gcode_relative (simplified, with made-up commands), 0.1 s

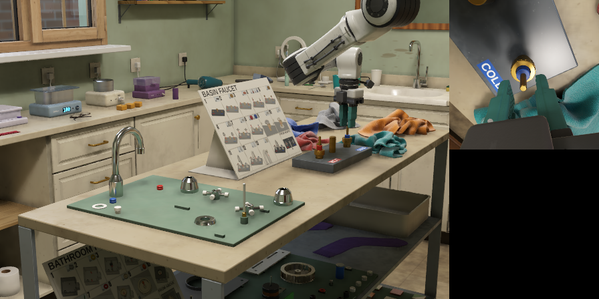R 471 -518 119, 0 0 -100, 80 -60 0, 27. Base. Camera 272 1689 529, 27 -94 -23, -96 -28 0

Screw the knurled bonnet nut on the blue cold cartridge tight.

G91 G1 X0.0 Y0.0 Z0.0 A0.0 B0.0 C0.0 S46.4
